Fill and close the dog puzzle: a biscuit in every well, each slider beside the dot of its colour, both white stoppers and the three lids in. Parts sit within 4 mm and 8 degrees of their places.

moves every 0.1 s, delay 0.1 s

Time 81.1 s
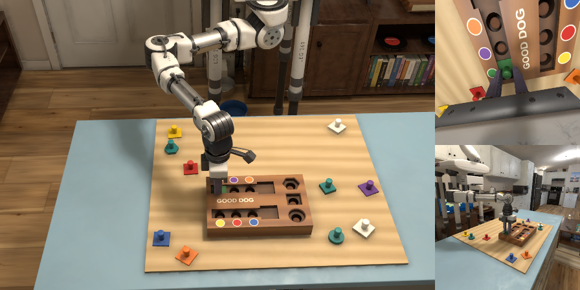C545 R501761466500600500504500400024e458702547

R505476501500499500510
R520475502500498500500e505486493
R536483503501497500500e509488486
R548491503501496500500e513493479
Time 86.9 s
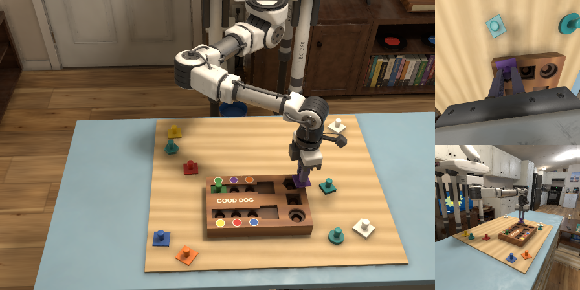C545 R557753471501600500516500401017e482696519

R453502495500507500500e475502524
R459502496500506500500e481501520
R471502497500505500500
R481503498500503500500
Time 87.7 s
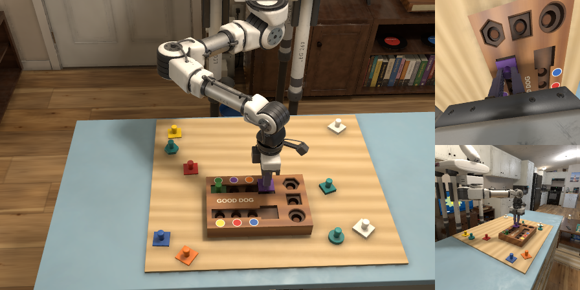C545 R535755468501600500504500400017e469697531

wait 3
R500501499
R500503499
R500505500
R500506500
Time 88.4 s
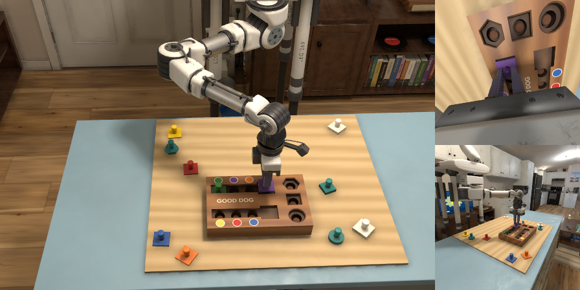C545 R535756468500600500504500400017e469698531

R500506500
R500506500
R500506500
R500506500
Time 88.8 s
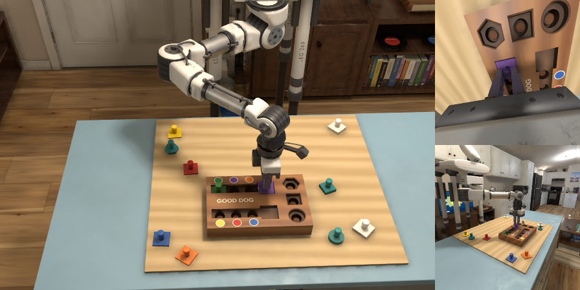C545 R535758468500600500504500400017e469699531

R500506500
R500506500
R500505500
R500500500
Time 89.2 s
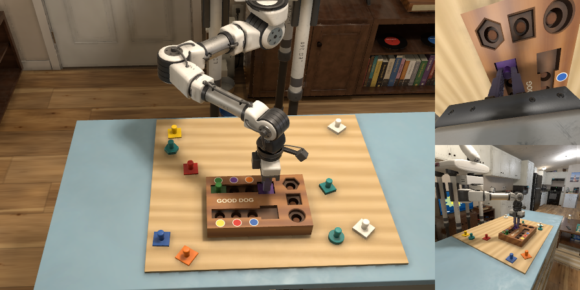C545 R535760468500600500504500400017e469700531

hold
hold
hold
hold
hold
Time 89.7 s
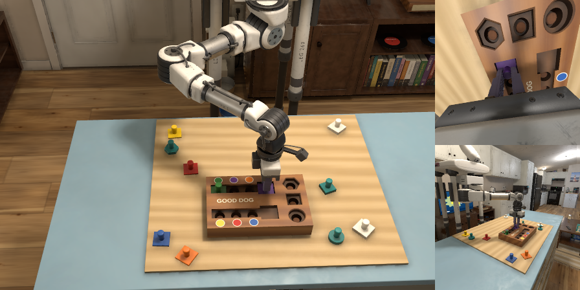C545 R535760468500600500504500400017e469700531

R492500500
R483500499
R475500499
R470500499
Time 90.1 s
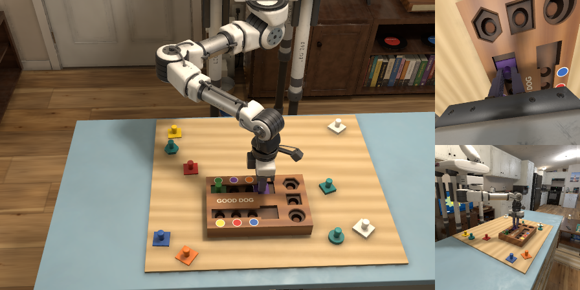C545 R531760468500600500504500400017e467701532

R467500499e488499517
R466500498e490498515
R472500498e492500512
R480500499e495500508
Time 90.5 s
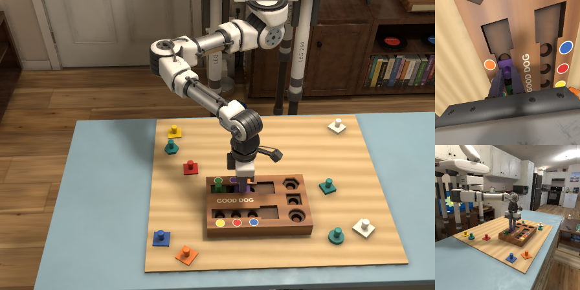C545 R517760467500600500504500400017e462701539

R488500499500500500500e497499505
R494501500500500500510
R498501500500500500507
hold
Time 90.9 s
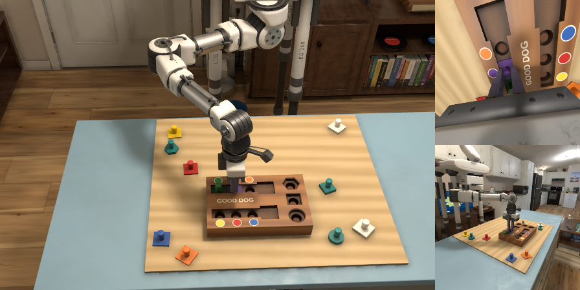C545 R513760467500600500504500400017e461701542

hold
hold
hold
hold
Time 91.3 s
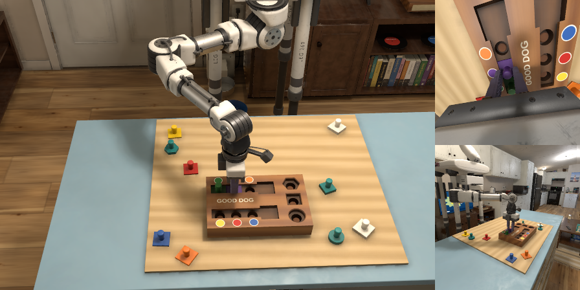C545 R513760467500600500504500400024e461701542

hold
R500487501
R499475505500500500510
R495475520500499500500
R490483537e485490531
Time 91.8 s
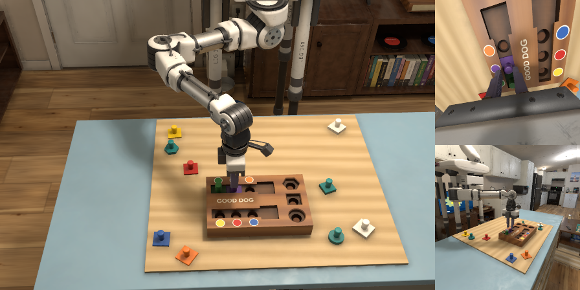C545 R512754468500600500504500400024e460699543

R487491548500498500500e481494542
R486497553e481497548
R485500555501498500500e482502552
R485501556501498500500e485503555
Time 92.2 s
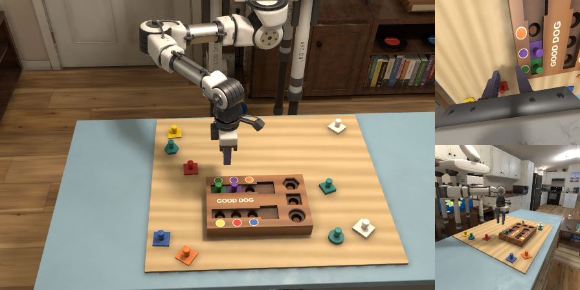C545 R507751489500600499506499400034e453696559

R485503556501498500500e489504556
R485505556501498500500e492505560
R486507555501498499500e496508562
R486510554501498499500e501511562
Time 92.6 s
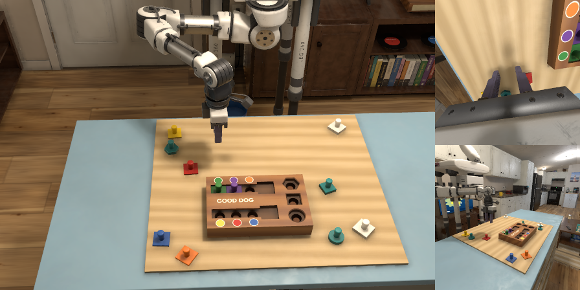C545 R500752512500600499510499400034e448698583

R487514547501498500500e504511557
R490517538
R494517524501499500500
R497514512
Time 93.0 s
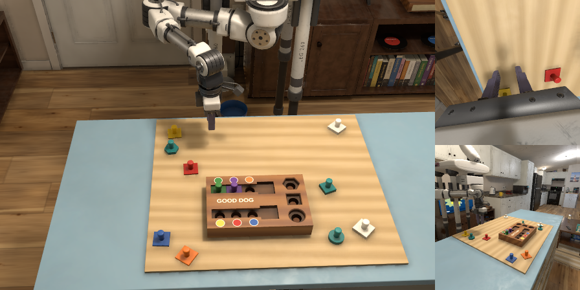C545 R496757528501600500512500401034e449703607

R498509504
hold
hold
hold
B500498500
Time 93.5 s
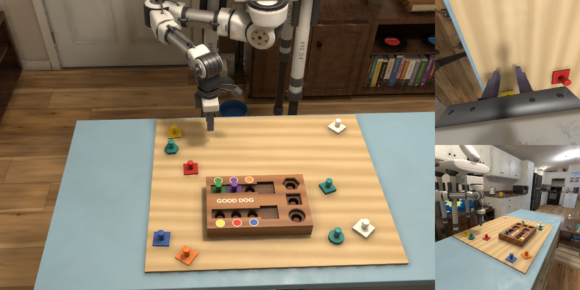C545 R495761532501600500512500401034e450705611

B499492500
R500500500 B497483500
B496474500
B496467499
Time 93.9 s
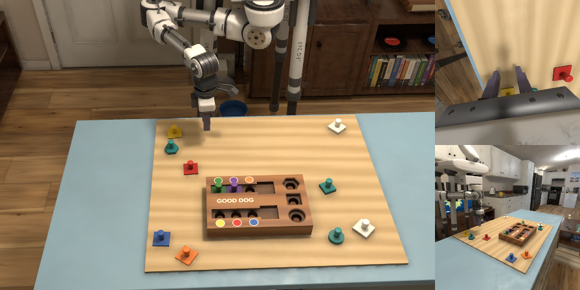C545 R490761532501600500512500401034e447705611

B495464499
B495463500
B495464500
B496468500
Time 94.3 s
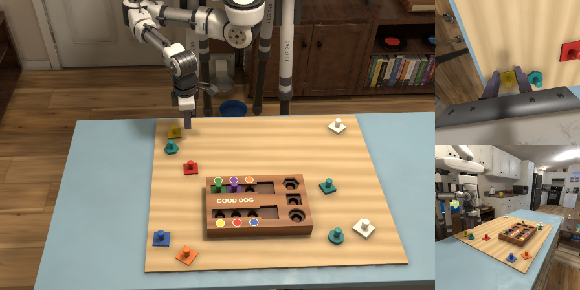C545 R475760534501600500512500401034e432705613

B496475500
B497483500
B499492500
hold
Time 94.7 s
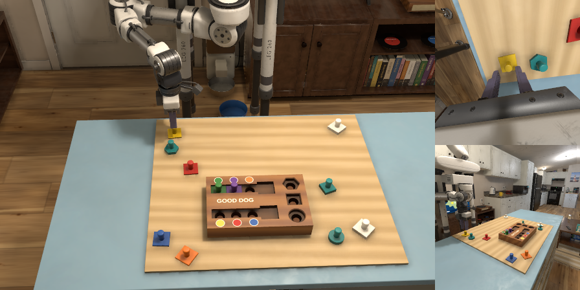C545 R465761535501600500512500401034e421705614

hold
hold
hold
hold
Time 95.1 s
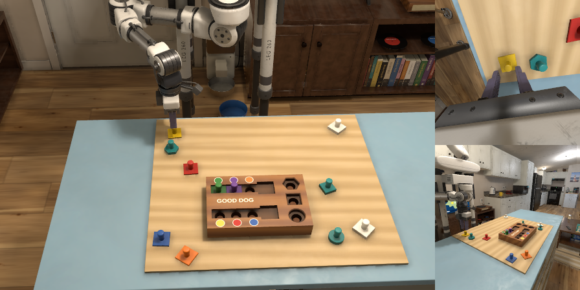C545 R465760535501600500512500401034e421705614

hold
R501508500500499500500
R502515499500498500495
R502517499
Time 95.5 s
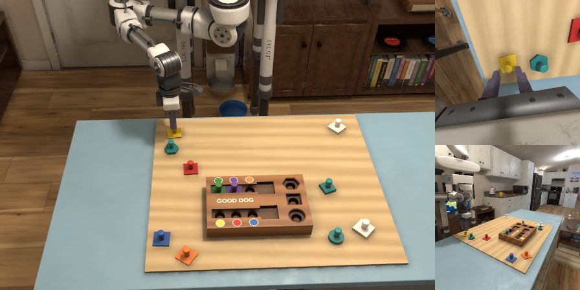C545 R465763535501600500513500401034e421706614

R501514500
R500509500
R500504500
hold
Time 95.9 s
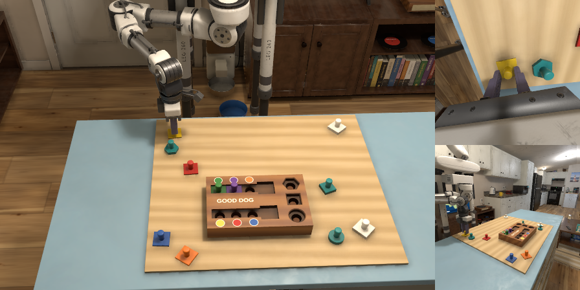C545 R466768535501600500514500401029e420709613

hold
R499500500500500500485
hold
hold
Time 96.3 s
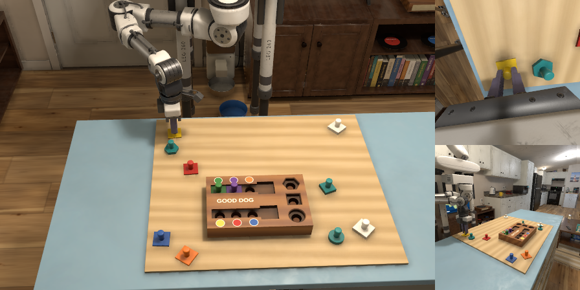C545 R466768535501600500514500401017e420709613

hold
R500500500500500500495
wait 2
R502488499500500500490
R504475495
R511469486
R520471475500501500500e493479459
